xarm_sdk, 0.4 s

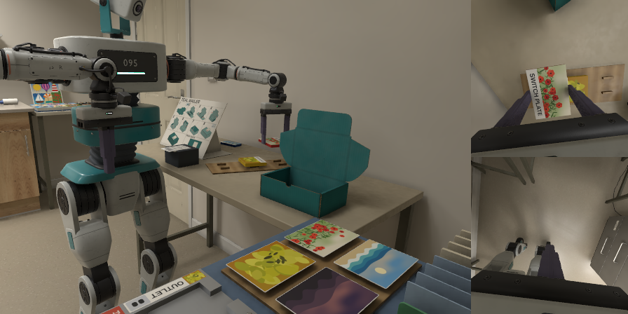R 309 -170 154, 0 0 -100, 0 -100 0, 0. L 295 591 126, 0 1 -100, -45 -89 -1, 94. Base. Camera 1130 -545 415, -66 70 -26, 72 69 2
right.set_servo_cartesian([309.5, -169.6, 154.1, 179.8, 0.0, 0.1])
right.set_gripper_position(0)
left.set_servo_cartesian([295.3, 591.3, 125.6, -179.6, 0.0, -27.0])
left.set_gripper_position(627)
base.move(0.0, 0.0, 0.0)

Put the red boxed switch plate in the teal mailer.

right.set_servo_cartesian([309.6, -169.6, 154.0, 179.8, 0.0, 0.1])
left.set_servo_cartesian([302.3, 494.0, 126.6, -179.8, -0.2, -21.8])
left.set_gripper_position(603)
